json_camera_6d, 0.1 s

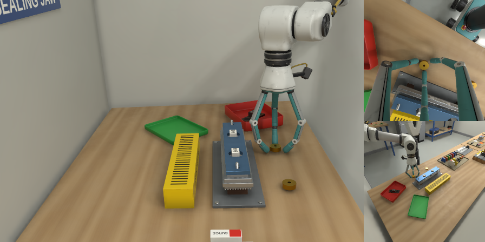R 228 60 948, 7 93 36, -15 36 -92, 37, tips 0 -25 199, 22 13 199, -21 13 200. Base. Camera 429, -7 -93 -36
{"arm": {"position": [0.228, 0.060, 0.948], "rotation": [0.987, -0.006, -0.163, -0.149, 0.365, -0.919], "gripper": 0.037, "thumb": [0.000, -0.025, 0.199], "index": [0.022, 0.013, 0.199], "middle": [-0.021, 0.013, 0.200]}, "base": [0.000, 0.000, 0.000]}

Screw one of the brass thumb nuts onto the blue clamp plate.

{"arm": {"position": [0.229, 0.063, 0.950], "rotation": [0.987, -0.005, -0.162, -0.149, 0.365, -0.919], "gripper": 0.037, "thumb": [0.000, -0.025, 0.200], "index": [0.021, 0.013, 0.200], "middle": [-0.022, 0.013, 0.200]}, "base": [0.000, 0.000, 0.000]}
